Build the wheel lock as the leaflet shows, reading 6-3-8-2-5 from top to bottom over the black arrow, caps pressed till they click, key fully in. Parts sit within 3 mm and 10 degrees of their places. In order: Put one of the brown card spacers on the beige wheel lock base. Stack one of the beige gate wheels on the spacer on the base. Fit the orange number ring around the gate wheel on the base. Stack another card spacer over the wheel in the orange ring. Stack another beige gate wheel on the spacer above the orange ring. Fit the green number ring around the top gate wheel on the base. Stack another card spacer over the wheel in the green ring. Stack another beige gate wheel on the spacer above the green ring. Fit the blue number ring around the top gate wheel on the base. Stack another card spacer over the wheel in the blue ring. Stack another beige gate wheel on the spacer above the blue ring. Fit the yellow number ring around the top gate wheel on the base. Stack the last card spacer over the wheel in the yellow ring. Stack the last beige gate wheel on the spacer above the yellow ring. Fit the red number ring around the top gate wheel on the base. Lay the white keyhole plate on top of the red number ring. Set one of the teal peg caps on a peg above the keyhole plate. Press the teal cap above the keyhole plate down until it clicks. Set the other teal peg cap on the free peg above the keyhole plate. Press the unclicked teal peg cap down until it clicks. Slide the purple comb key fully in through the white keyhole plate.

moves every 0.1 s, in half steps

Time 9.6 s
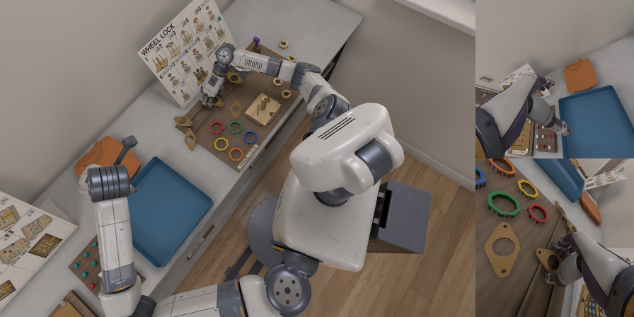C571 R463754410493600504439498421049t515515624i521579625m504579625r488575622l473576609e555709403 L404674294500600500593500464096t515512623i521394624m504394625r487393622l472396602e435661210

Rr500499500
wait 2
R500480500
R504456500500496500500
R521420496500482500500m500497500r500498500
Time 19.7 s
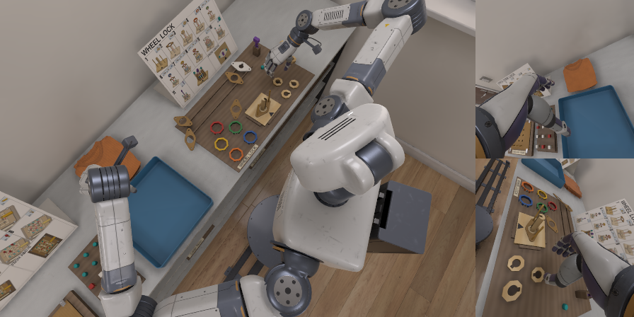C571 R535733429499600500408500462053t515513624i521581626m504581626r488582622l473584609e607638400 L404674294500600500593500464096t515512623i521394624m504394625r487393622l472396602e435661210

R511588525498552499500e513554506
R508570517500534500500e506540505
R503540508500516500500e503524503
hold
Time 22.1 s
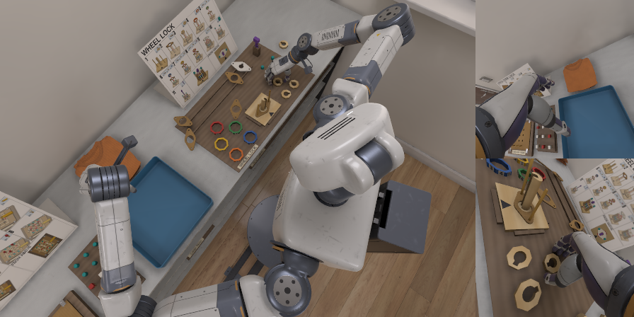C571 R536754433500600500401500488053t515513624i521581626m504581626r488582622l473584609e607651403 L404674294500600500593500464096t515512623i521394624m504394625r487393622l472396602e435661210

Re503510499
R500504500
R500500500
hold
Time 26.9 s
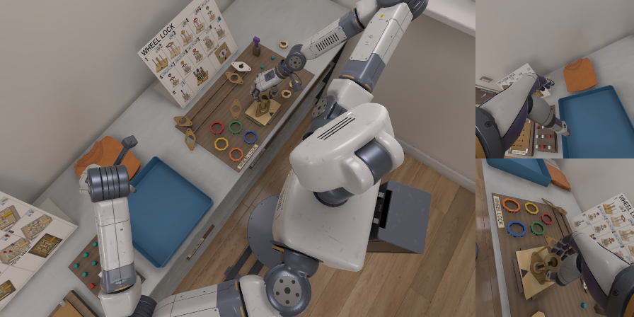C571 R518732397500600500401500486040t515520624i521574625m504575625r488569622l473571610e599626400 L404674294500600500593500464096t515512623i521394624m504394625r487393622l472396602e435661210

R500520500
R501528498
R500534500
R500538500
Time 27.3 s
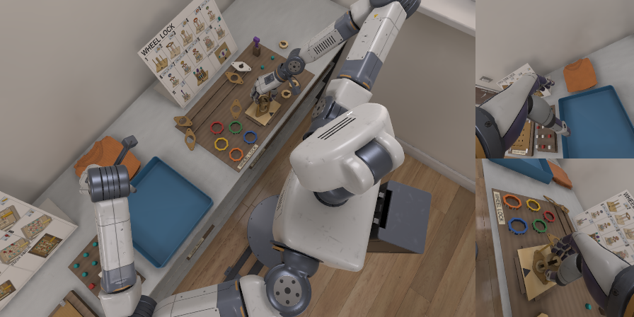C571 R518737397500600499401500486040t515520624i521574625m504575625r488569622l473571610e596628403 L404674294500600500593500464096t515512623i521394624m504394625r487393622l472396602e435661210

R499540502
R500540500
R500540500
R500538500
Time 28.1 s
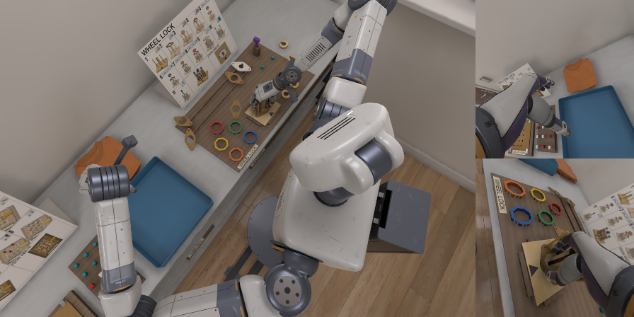C571 R518750397500600499401500486040t515520624i521574625m504575625r488569622l473571610e586633410 L404674294500600500593500464096t515512623i521394624m504394625r487393622l472396602e435661210

R500510500
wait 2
Rt500505500i500497500
Rt500502500i500499500m500499500
Rt500499500i500501500m500501500r500501500l500501500
Rt500497500i500503500m500504500r500504500l500504500
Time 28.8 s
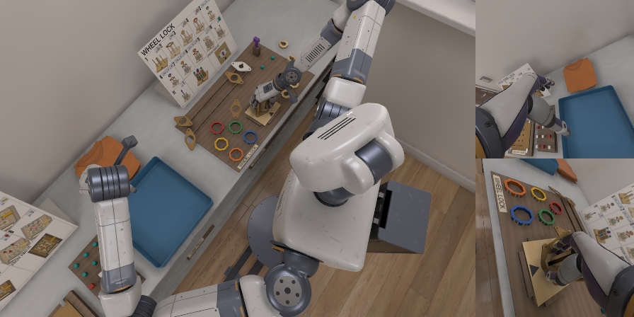C571 R518751397500600500401500486042t515519624i521575625m504575625r488569622l473572610e585634410 L404674294500600500593500464096t515512623i521394624m504394625r487393622l472396602e435661210

Rt500495500i500506500m500506500r500506500l500506500
Rt500486500i500515500m500515500r500514501l500516500
Rt500488500i500517500m500511500r500514500
Ri500513499m500506500r500513499
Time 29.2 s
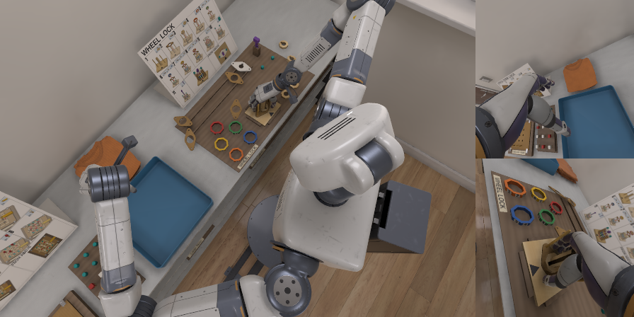C571 R518751397500600500401500486069t515506625i521591626m504589625r488584622l473588610e585634410 L404674294500600500593500464096t515512623i521394624m504394625r487393622l472396602e435661210

Ri500501500l500503499
Ri500497500r500503500l500502499
Ri500496500
R500498500
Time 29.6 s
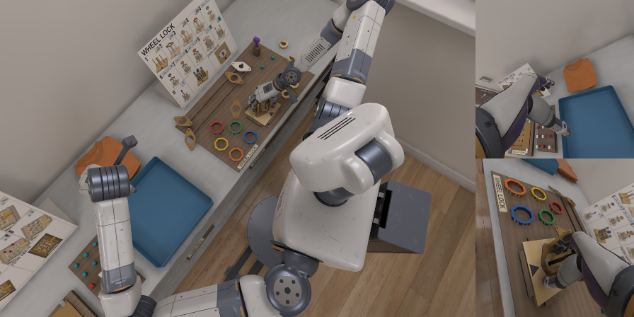C571 R518751397500600500401500486069t515505624i521589625m504589626r488589622l473587610e585634410 L404674294500600500593500464096t515512623i521394624m504394625r487393622l472396602e435661210

R500494500
R500476500
R500452500
R498424499500498500500e561466462
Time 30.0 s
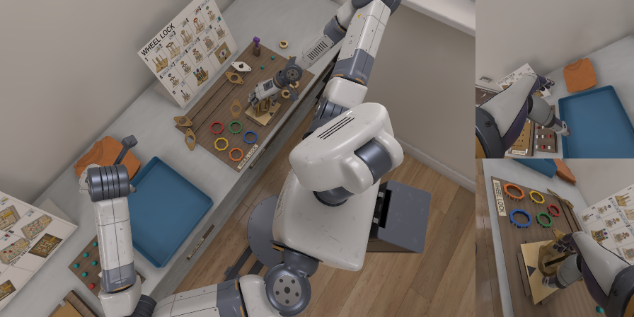C571 R518745397500600500401500486069t515505624i521588625m504588626r488589622l473587610e587631409 L404674294500600500593500464096t515512623i521394624m504394625r487393622l472396602e435661210

R499406497500496500500e577468451
R496398489500486500500
R493398482500472500500
R485420474500454500500
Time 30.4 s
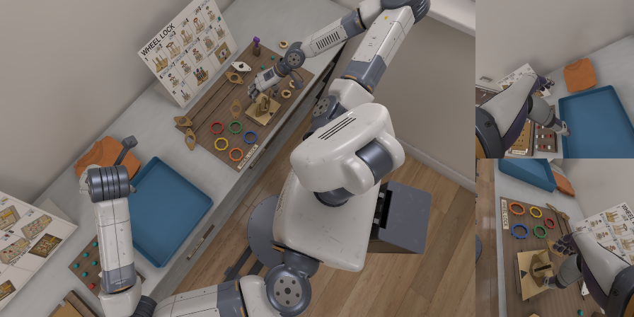C571 R517727395500600500403500474069t515505624i521588625m504588626r488589622l473587610e602627399 L404674294500600500593500464096t515512623i521394624m504394625r487393622l472396602e435661210

R481450465500440500500
R473480457498426499500
R467496450499414497500
R464500442499402497500
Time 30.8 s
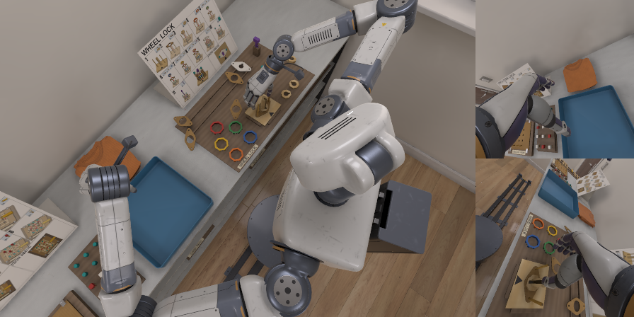C571 R512722386500600500427500431069t515505624i521588625m504588626r488589622l473587610e603638403 L404674294500600500593500464096t515512623i521394624m504394625r487393622l472396602e435661210

R462502437500394500500
R462500433500388500500
R461502430501382498500
R459500429501380498500
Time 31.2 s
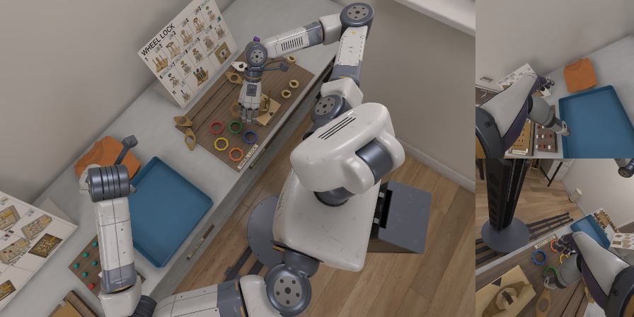C571 R505722374500600501493501400069t515505624i521588625m504588626r488589622l473587610e584660415 L404674294500600500593500464096t515512623i521394624m504394625r487393622l472396602e435661210

R457502428499378497500
R457502428501378498500
R459502429501380498500e314590476
R461502430503384499500e323542469
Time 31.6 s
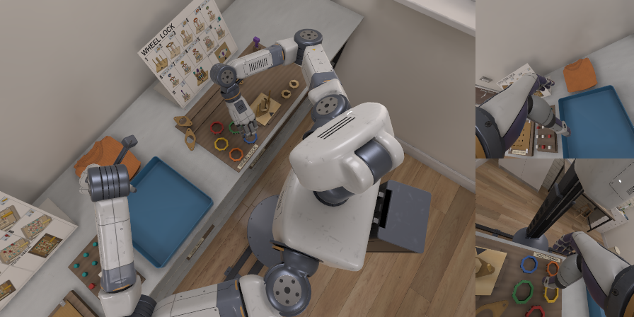C571 R497723361500600500566500425069t515505624i521588625m504588626r488589622l473587610e552683415 L404674294500600500593500464096t515512623i521394624m504394625r487393622l472396602e435661210

R462502433501390498500e333496467
R466522439503400499500e355472466
R470552445501408498500e372470458
R476584452501420498500e393478455
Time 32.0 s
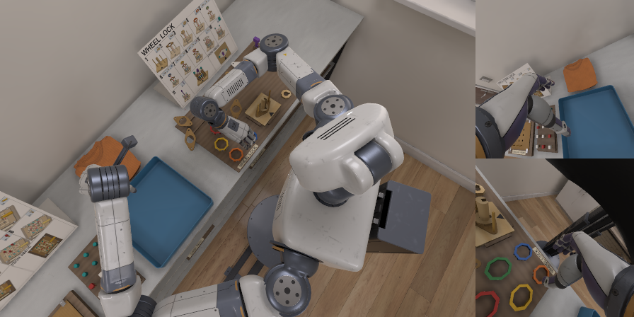C571 R491729349500600501598500480069t515505624i521588625m504588626r488589622l473587610e524681409 L404674294500600500593500464096t515512623i521394624m504394625r487393622l472396602e435661210

R479602460500432500500e407482452
R484600471500448500500e428486459
R488582482500464500500e449496466
R493552490500480500500
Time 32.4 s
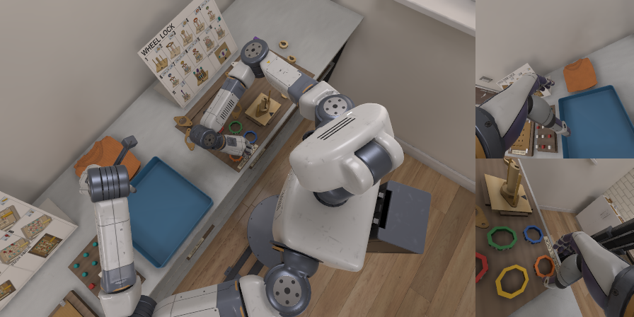C571 R488746344500600501599499512069t515505624i521588625m504588626r488589622l473587610e509679401 L404674294500600500593500464096t515512623i521394624m504394625r487393622l472396602e435661210

R498524495
hold
hold
hold
R497504501497500501500
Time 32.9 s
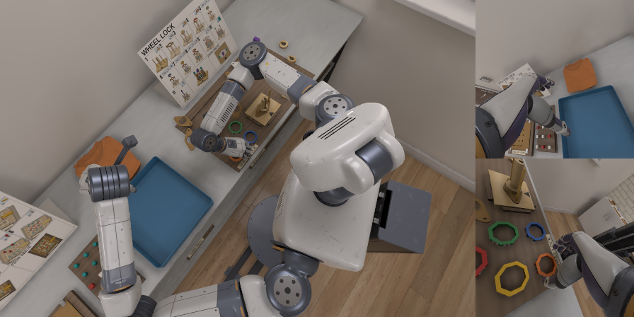C571 R488748344500600501599500514069t515505624i521588625m504588626r488589622l473587610e508680399 L404674294500600500593500464096t515512623i521394624m504394625r487393622l472396602e435661210

R496508500
R497516501497502501500
R498522499
R500526500
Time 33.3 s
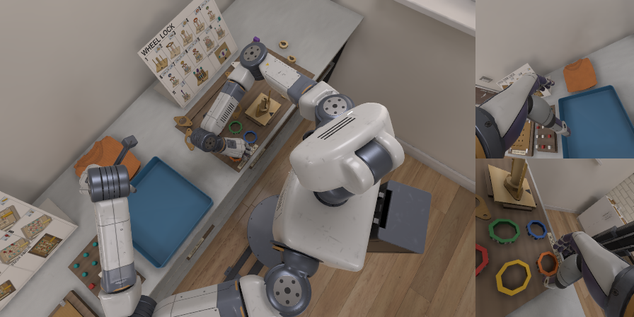C571 R487750344500600500599500513069t515505624i521588625m504588626r488589622l473587610e508681399 L404674294500600500593500464096t515512623i521394624m504394625r487393622l472396602e435661210

R500524500
R499520502
R500514500
R500508500
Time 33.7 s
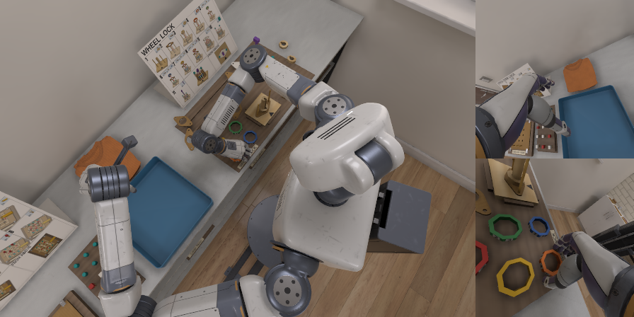C571 R487754344500600499599501513069t515505624i521588625m504588626r488589622l473587610e508683399 L404674294500600500593500464096t515512623i521394624m504394625r487393622l472396602e435661210

hold
hold
hold
Rt500510500i500494500m500490500r500490500l499499499
Rl499499499
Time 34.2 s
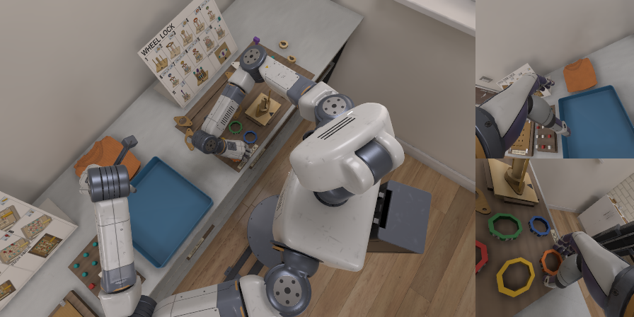C571 R487754344499600499599501513060t515510625i521585625m504583626r488584622l473585610e508683399 L404674294500600500593500464096t515512623i521394624m504394625r487393622l472396602e435661210

Rt500504500i500494500m500495500r500496500l499500499
Rt500498500i500495500r500498500
Rt500503500i500498500m500498499r500496500l499496498
Rt500509499i500498500m500497499
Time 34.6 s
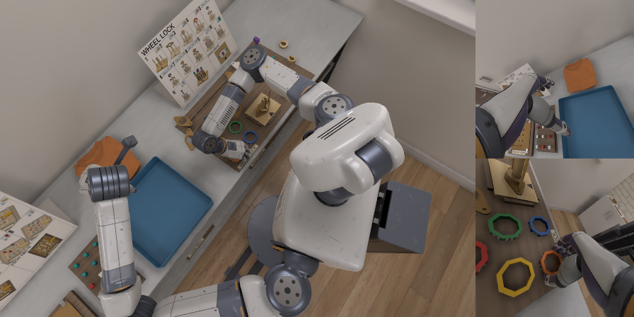C571 R487754344499600499599501513056t515510625i521581625m504581625r488578622l473580611e508683399 L404674294500600500593500464096t515512623i521394624m504394625r487393622l472396602e435661210

Ri500499500
Ri500497500m500497500r500498500l499499499
Ri500496500m500496500l500499500
hold
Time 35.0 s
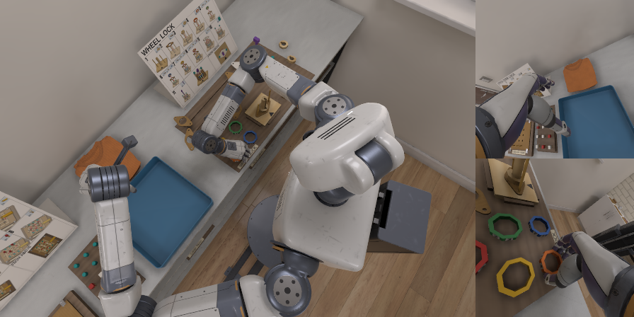C571 R487754344499600499599501513055t515512624i521582625m504581626r488576622l472578609e508683399 L404674294500600500593500464096t515512623i521394624m504394625r487393622l472396602e435661210

Rm500495499
R501498503
R509484515
R520466533
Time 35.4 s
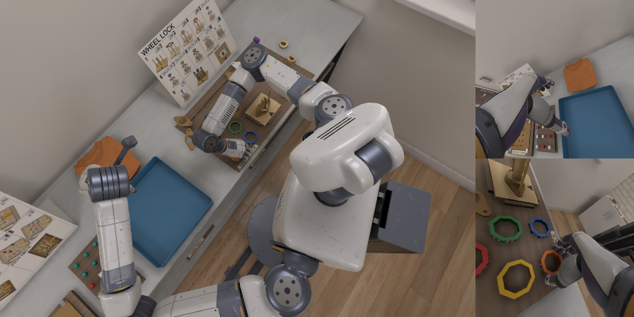C571 R488753345499600499599501513054t515512624i521581625m504581625r488576622l473578609e509683399 L404674294500600500593500464096t515512623i521394624m504394625r487393622l472396602e435661210

R535438564
R551414591e582422567
R565396614501500498500e611402576
R575392627e637408570
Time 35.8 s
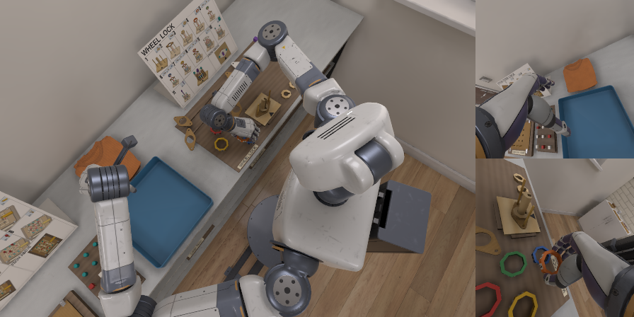C571 R498737363499600500599501513054t515512624i521581625m504581625r488576622l473578609e523670411 L404674294500600500593500464096t515512623i521394624m504394625r487393622l472396602e435661210

R578400634e656432557
R579416636e663452538
R575444627
R565470610
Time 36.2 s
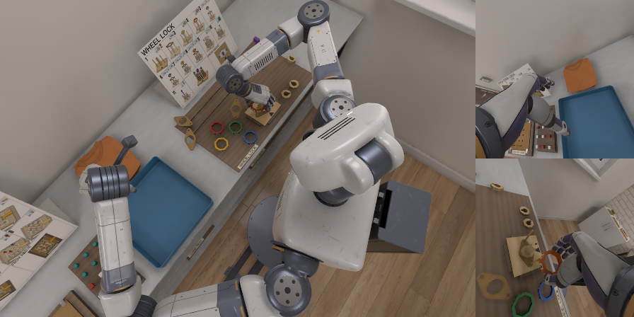C571 R512722387499600499599501513054t515512624i521581625m504581625r488576622l473578609e553660419 L404674294500600500593500464096t515512623i521394624m504394625r487393622l472396602e435661210

R549494586503506499500
R533506559503512499500
R515510531503524499500
R505506513503536499500
